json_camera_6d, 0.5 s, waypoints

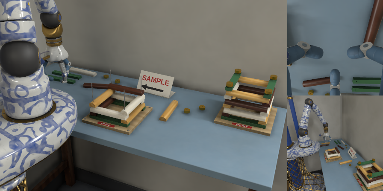R -334 -61 1326, 1 89 45, -60 -36 72, 43, tips 0 -29 132, 26 15 133, -26 15 133. Base. Camera 1463, 0 -89 -46
{"arm": {"position": [-0.334, -0.061, 1.326], "rotation": [-0.803, 0.277, -0.528, -0.597, -0.355, 0.720], "gripper": 0.043, "thumb": [0.000, -0.029, 0.132], "index": [0.026, 0.015, 0.133], "middle": [-0.026, 0.015, 0.133]}, "base": [0.000, 0.000, 0.000]}

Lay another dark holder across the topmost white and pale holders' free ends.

{"arm": {"position": [-0.446, 0.003, 1.370], "rotation": [-0.451, 0.403, -0.796, -0.893, -0.200, 0.404], "gripper": 0.043, "thumb": [0.000, -0.030, 0.133], "index": [0.026, 0.015, 0.133], "middle": [-0.026, 0.015, 0.133]}, "base": [0.000, 0.000, 0.000]}
